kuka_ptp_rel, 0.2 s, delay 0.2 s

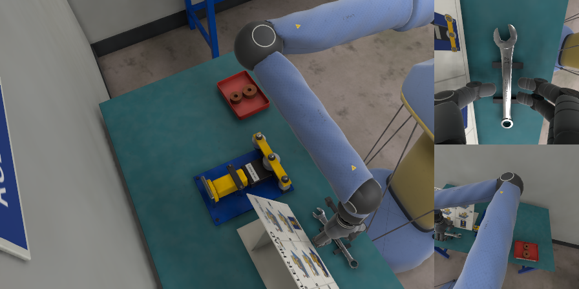R joints 96 4 -112 114 -67 -1 16, 533 142 19, -3 0 -100, -100 -3 3, 37, tips 0 -31 158, 15 29 160, -15 30 160. Torso joints 750. Base. Camera 909 352 1182, -11 -50 -86, -93 35 -8

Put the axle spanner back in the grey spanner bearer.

PTP_REL {A1 3.14, A2 0.34, A3 2.64, A4 2.92, A5 -1.13, A6 3.06, A7 2.88}
GRIP(56.3)
SET_thumb({thumb_x 0.0, thumb_y -4.6, thumb_z 8.4})
SET_index({index_x 0.0, index_y 9.3, index_z 11.7})
SET_middle({middle_x 0.0, middle_y 8.8, middle_z 11.7})
